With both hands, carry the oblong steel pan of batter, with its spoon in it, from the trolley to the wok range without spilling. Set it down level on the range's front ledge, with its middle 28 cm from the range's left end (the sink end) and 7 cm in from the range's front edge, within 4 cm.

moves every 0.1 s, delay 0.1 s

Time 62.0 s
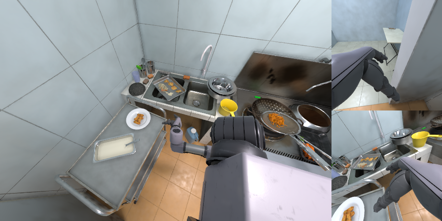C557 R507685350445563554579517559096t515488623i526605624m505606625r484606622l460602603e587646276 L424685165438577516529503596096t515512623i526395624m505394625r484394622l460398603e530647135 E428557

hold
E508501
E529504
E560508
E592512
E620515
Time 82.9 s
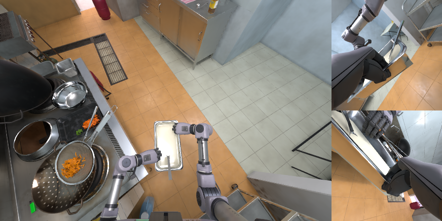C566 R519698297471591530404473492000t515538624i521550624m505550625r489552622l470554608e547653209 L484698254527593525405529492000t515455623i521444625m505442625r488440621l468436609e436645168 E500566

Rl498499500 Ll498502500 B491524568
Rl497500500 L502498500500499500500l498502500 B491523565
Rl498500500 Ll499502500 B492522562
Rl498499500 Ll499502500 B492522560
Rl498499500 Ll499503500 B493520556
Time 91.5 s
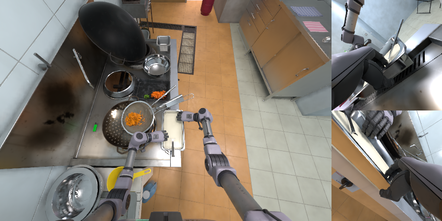C566 R532718326474591532404473499032t515523624i523570626m505570625r487571622l467571610e559644243 L494718287528593523404529500032t515476624i523429626m505429625r487428621l466425609e446654207 E500566

R503496496500502501500t500499501i500502500m500502500r500502500l500502500 L497496497t500502500i500499499m500499500r500500501l500501500
R504489493t500496501i500504500m500504500r500504500l499504500 L496489494t500504500i500497500m500497500r500497500l499498500
R505481492t500499500i500501500m500501500r500501500l500501500 L496481492
R505474489t500496500i500504500m500504500r500504500l499504500 L494474489t500505500i501495500m500494500r499494500l499495500
R505470485t500500499i500500499m500499500r500500499l500500499 L494470486t500501500i500499500m500499500r500499500l500499500
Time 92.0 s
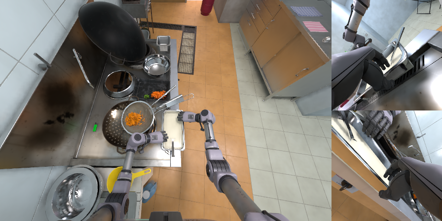C566 R535710323474591533404473500040t515519625i523574626m505575625r487575622l466575610e561648234 L492710283528593523404529500042t515482624i523425625m505424625r487424621l465422609e444654200 E500566

R506468483t500497500i500503500m500503500r500503500l499503500 L494468484t500504500i500496500m500496500r500496500l499496500
R506468482t500499500i500501500m500501500r500501500l500501500 L495467482t500501500i500499500m500499500r500499500l500499500
R506468481t500496500i500504500m500505500r500504500l499504500 L495467480t500505500i500495500m500495500r500495500l499496500
R505471481t500493500i501506500m500507500r499506500l499505500 L494471479t500507500i501493500m500493500r499493500l499495500
R506474482t500490500i501509500m500509500r499509500l498509500 L494475481t500510500i501490500m500490500r499490500l498492500
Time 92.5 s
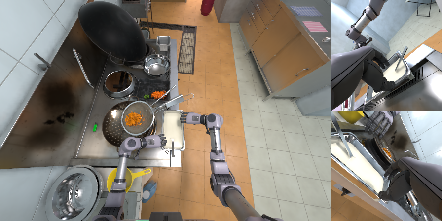C566 R538692312475591533404473501049t515515624i523579625m505579625r486579622l465580609e566651220 L488692273528593523404529500053t515487624i524419625m505419625r486418622l464417609e440652188 E500566

R505480485t500489500i501511500m500510500r499511500 L495480485t500511500i501489500m500490500r499490500l498491499
R504484488t500490500i501510500m500509500r499510500l498508499 L496484488m500493500l499495499
R503489491t500494500 L497489490
R502494495 L499495495i500499500
Lr500499500
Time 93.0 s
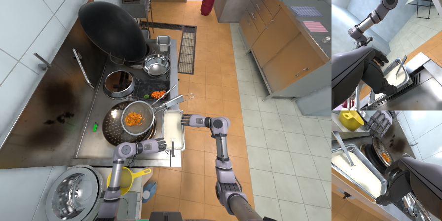C566 R540684306474591533404473501074t515502625i525592625m505591625r485592622l463591608e570652214 L487685267528593523404529500074t515498624i525408625m505409625r485409622l463409608e437651182 E500566

L500500500
hold
hold
hold
hold
